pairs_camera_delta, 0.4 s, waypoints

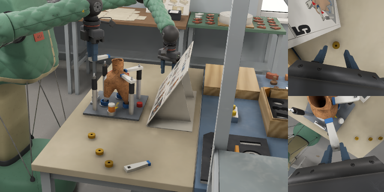R -210 -160 1477, -4 91 41, 61 35 -71, 25. L 126 -124 1911, -4 91 42, -80 -28 54, 54. Camera 752, 3 -91 -42

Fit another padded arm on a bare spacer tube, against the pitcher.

R: position x=+0 y=+13 z=+41 rotation rx=+0.5 ry=+2.4 rz=+1.4 grip=-25 | L: position x=+0 y=+15 z=+9 rotation rx=+0.0 ry=+0.1 rz=-0.1
